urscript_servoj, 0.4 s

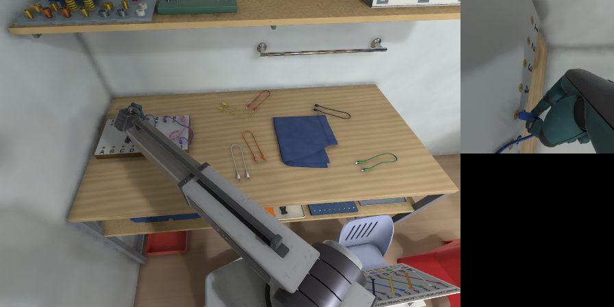R joints -41 83 284 -43 -41 -3, 795 500 893, 54 -44 -72, 64 77 1, 0, tips 16 42 122, 17 59 122, 6 36 84, -8 29 69, -17 30 60. Torso joints 635. Base. Head -5 53. Camera 27 167 1606, 60 -5 -80, -8 -100 0
servoj([-0.7107, 1.4559, 0.284, -0.7439, -0.7237, -0.0451])
rq_move(255)
set_thumb([0.016, 0.042, 0.122])
set_index([0.017, 0.059, 0.122])
set_middle([0.006, 0.036, 0.084])
set_ring([-0.008, 0.029, 0.069])
set_little([-0.017, 0.030, 0.060])
set_torso([0.635])
set_base([0.000, 0.000, 0.0000])
set_head([-0.0808, 0.9291])

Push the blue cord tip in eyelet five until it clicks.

servoj([-0.7094, 1.4509, 0.284, -0.7452, -0.7205, -0.0429])
set_thumb([0.019, 0.072, 0.107])
set_index([0.021, 0.033, 0.112])
set_middle([0.006, 0.034, 0.080])
set_ring([-0.008, 0.028, 0.065])
set_little([-0.017, 0.031, 0.058])
set_base([0.000, 0.000, -0.0001])
